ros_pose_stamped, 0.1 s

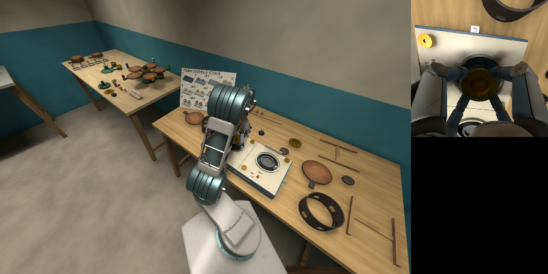R 480 -209 99, 1 1 -100, -13 -99 -1, 67, tips 0 -42 156, 43 0 157, 0 44 157, -43 0 157. Base. Head -19 48. Camera 14 137 717, 63 -22 -74, -32 -95 0
pose: {position: {x: 0.4799, y: -0.2086, z: 0.0991}, orientation: {x: -0.998, y: 0.063, z: -0.004, w: 0.007}}
gripper: {position: 0.0669}
thumb: {thumb_x: 0.0000, thumb_y: -0.0423, thumb_z: 0.1564}
index: {index_x: 0.0429, index_y: 0.0000, index_z: 0.1569}
middle: {middle_x: 0.0000, middle_y: 0.0435, middle_z: 0.1569}
ring: {ring_x: -0.0430, ring_y: 0.0000, ring_z: 0.1570}
base: {forward: 0.0000, left: 0.0000, turn_left: 0.000}
head: {pan: -0.330, tilt: 0.835}

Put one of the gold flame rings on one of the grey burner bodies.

pose: {position: {x: 0.4770, y: -0.2125, z: 0.0856}, orientation: {x: -0.998, y: 0.059, z: -0.004, w: 0.004}}
gripper: {position: 0.0519}
thumb: {thumb_x: 0.0000, thumb_y: -0.0310, thumb_z: 0.1534}
index: {index_x: 0.0237, index_y: 0.0000, index_z: 0.1517}
middle: {middle_x: 0.0000, middle_y: 0.0242, middle_z: 0.1517}
ring: {ring_x: -0.0237, ring_y: 0.0000, ring_z: 0.1514}
head: {pan: -0.332, tilt: 0.835}
